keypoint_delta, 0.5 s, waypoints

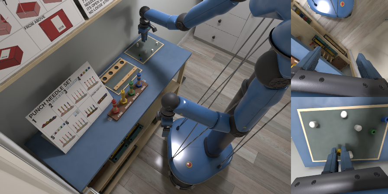R 22 1071 1209, 0 100 0, -50 0 -87, 13. L 121 960 466, 0 100 0, -1 0 -100, 94. Base. Camera 1143, 2 84 55, 100 -3 0

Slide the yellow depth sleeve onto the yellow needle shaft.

R455441327493499491505500512 L500500500 B500500500
